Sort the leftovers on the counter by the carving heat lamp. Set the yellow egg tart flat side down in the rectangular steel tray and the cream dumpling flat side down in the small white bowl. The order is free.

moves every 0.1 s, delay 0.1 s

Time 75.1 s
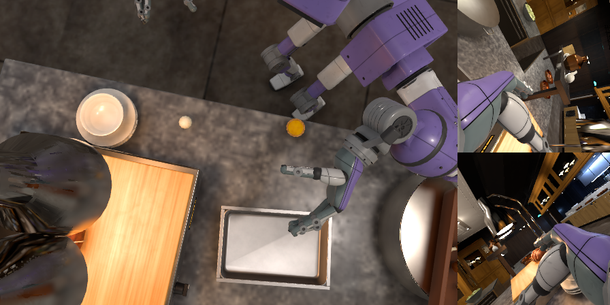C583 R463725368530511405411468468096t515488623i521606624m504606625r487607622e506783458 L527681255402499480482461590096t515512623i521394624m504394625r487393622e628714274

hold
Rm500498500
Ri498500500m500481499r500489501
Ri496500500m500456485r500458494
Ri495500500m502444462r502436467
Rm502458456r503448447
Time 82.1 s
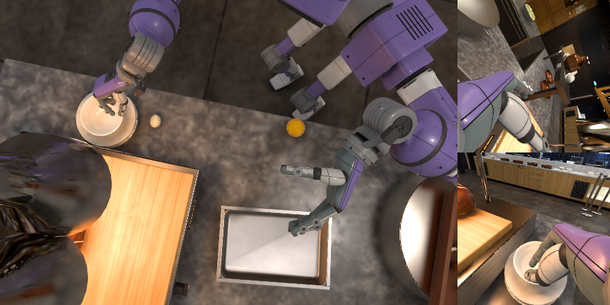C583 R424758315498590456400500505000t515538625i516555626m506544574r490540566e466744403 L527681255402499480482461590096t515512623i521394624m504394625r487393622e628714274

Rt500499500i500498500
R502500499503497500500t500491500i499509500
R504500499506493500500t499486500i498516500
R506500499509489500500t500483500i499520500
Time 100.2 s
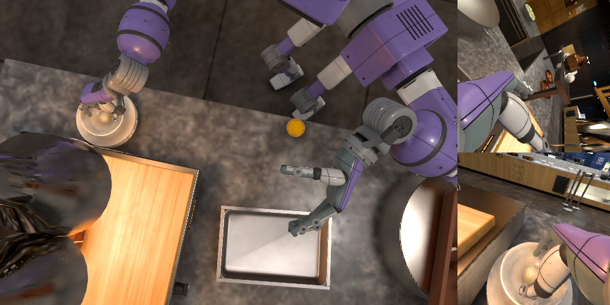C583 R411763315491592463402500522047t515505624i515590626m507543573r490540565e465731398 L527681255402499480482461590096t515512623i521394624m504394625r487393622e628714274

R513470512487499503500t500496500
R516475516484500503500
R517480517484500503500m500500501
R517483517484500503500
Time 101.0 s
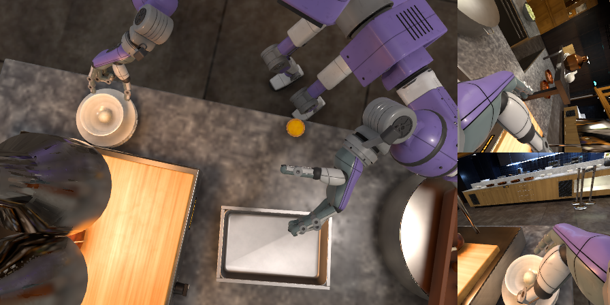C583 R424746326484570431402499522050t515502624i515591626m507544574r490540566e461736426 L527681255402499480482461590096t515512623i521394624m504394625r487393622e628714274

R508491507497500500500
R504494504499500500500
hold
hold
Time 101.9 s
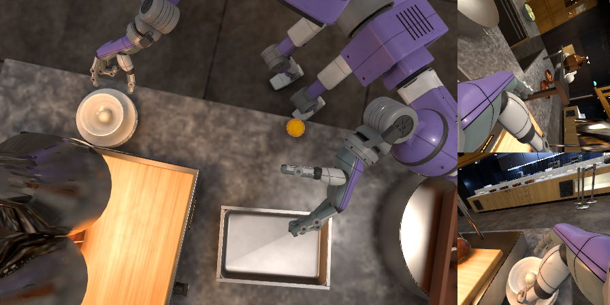C583 R426740328484568429402500522050t515502624i515591626m507544574r490540566e462734428 L527678255402499480482461590096t515512623i521394624m504394625r487393622e629711274

R500478500499500500500e502480500 L501477501e504474504
R500473500e502477499 L500474500500500500500e506468506
R500472500e502476499 L501472500e506468506
R500478500500500501500e502479499 L501479501e504475504
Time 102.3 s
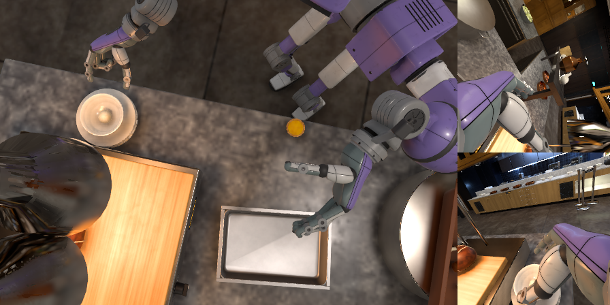C583 R426729328484567428402500522050t515502624i515591626m507544574r490540566e462724428 L527667256402498480482461590096t515512623i521394624m504394625r487393622e631698276

R500481500e503481500 L500482501500500500500e504478503
R500480500e503479500 L500480500e504476503
R500477500e503477500 L501478500e505474504
R501479500e503477500 L501479500e505475504
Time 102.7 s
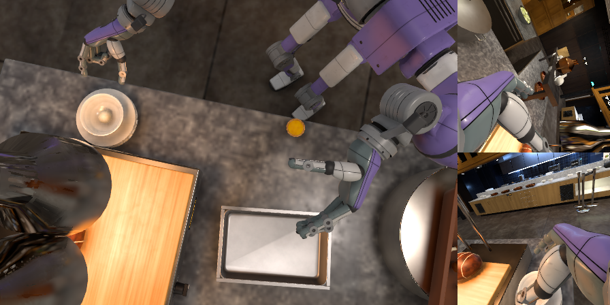C583 R426720328483567428402499522050t515502624i515591626m507544574r490540566e463715428 L528659256402498480482461590096t515512623i521394624m504394625r487393622e632688278

R500480500e504478501 L501480500500500501500e505476504
R500480500e504477501 L501480500e505474504
R500477500e505475501 L501478501e506470505
R500477501e506474502 L501478501e506469505
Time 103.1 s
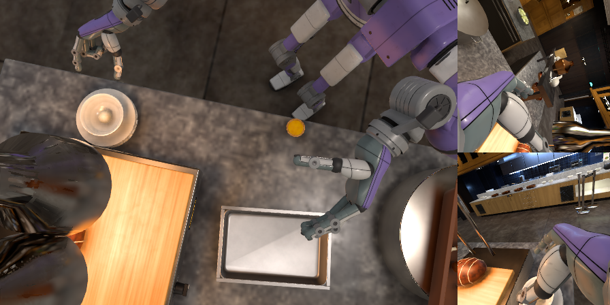C583 R426711328483567428402499522050t515502624i515591626m507544574r490540566e465705428 L528649256402497480482461590096t515512623i521394624m504394625r487393622e635676280

R500476500e506472502 L501476501e506467506
R501479500500500500500e507474502 L500479500e505470505
R501479500e508475502 L500479500e504472504
R500479500e509474502 L500479500e502475502
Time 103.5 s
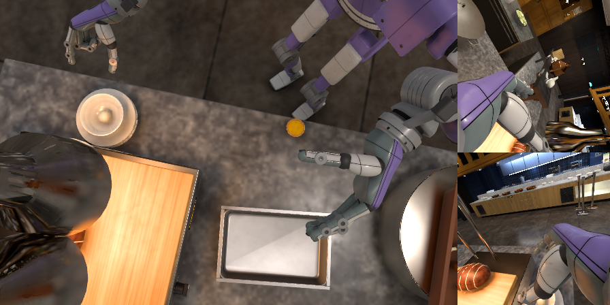C583 R426701328483567428402499522050t515502624i515591626m507544574r490540566e468694428 L528640256402497480482461590096t515512623i521394624m504394625r487393622e637663282

R500481500e510473501 L500480500e501478500
R500486500e512475501 L499485499e501480500
R499493500e513479501 L498492498500500499500e502480502
R499499499501500499500e509488499 L496498498e500486501
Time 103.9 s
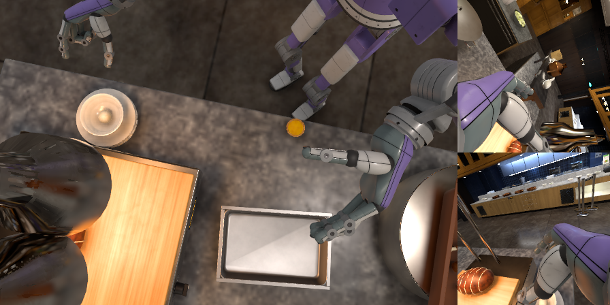C583 R426694328483567428402499522050t515502624i515591626m507544574r490540566e473683429 L528633256402497480482461591096t515512623i521394624m504394625r487393622e637653282

R499505499e503497499 L496503498501500499500e498496499
R499506500 L498504498501500499500
hold
hold
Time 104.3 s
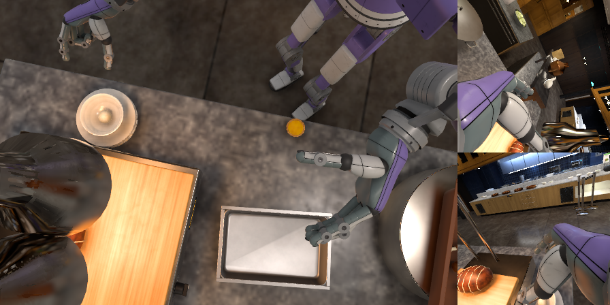C583 R426696328484568429402500522050t515502624i515591626m507544574r490540566e474682428 L527634255402499480482461590096t515512623i521394624m504394625r487393622e637653282

hold
hold
Li499500500m500513500r500505501
Li496500500m500539491r500528499
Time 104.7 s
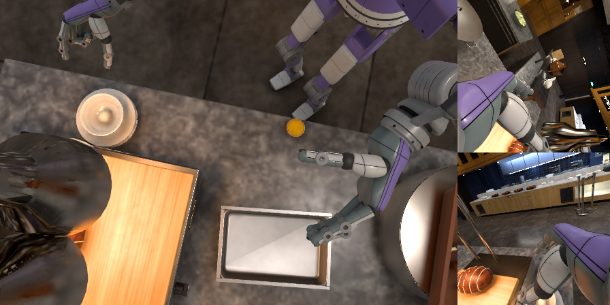C583 R426696328484568429402500522050t515502624i515591626m507544574r490540566e474682428 L527634255402499480482461590096t515512623i521394624m504396625r487394622e637653282

Li495500500m501557468r501560478
Li495500500m502547454r502559452
Lm502523460r504535447
L500499500r502508470
